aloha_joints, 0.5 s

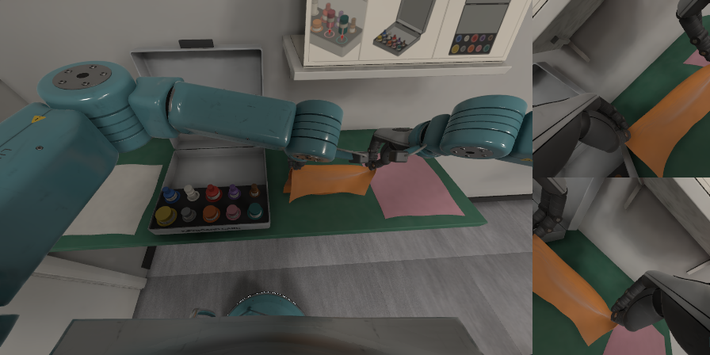R joints 120 72 -113 132 -124 64 -112, 477 -277 136, 0 0 -100, 100 4 0, 0, tips 14 40 124, 20 50 126, 4 52 123. L joints 103 0 -94 102 55 -95 104, 470 -77 136, 0 0 -100, -100 -4 0, 0, tips 17 -45 122, 21 -59 124, 5 -50 125. Torso joints 226. Base. Camera 176 0 490, 59 0 -81, 0 -100 0
[1.799, 0.003, -1.637, 1.780, 0.955, -1.656, 1.807, 0.00, 0.017, -0.045, 0.122, 0.021, -0.059, 0.124, 0.005, -0.050, 0.125, 2.091, 1.252, -1.978, 2.312, -2.165, 1.122, -1.959, 0.00, 0.014, 0.040, 0.124, 0.020, 0.050, 0.126, 0.004, 0.052, 0.123, 0.226, 0.000, 0.000, 0.000]

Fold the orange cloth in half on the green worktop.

[1.746, 0.004, -1.688, 1.699, 0.893, -1.576, 1.771, 0.00, 0.017, -0.057, 0.116, 0.021, -0.049, 0.120, 0.005, -0.044, 0.122, 2.027, 1.183, -2.032, 2.216, -2.249, 1.033, -1.917, 0.00, 0.017, 0.058, 0.116, 0.019, 0.033, 0.118, 0.004, 0.050, 0.122, 0.229, 0.000, 0.000, 0.000]
